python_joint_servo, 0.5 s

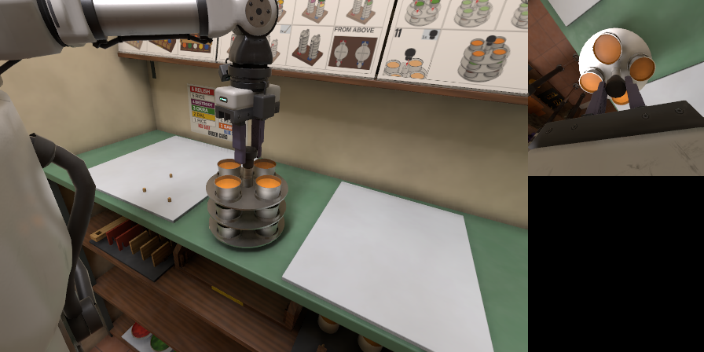R joints -76 106 77 115 70 95 -118, 648 114 174, 0 0 -100, 97 -23 0, 32. Torso joints 630. Camera 274 -114 364, 78 40 -48, 48 -88 5
arm.servo_j([-1.326, 1.846, 1.347, 2.001, 1.228, 1.650, -2.057])
arm.gripper.move(0.032)
torso.move(0.630)

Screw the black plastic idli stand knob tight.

arm.servo_j([-1.302, 1.769, 1.303, 1.994, 1.275, 1.726, -0.914])
arm.gripper.move(0.019)
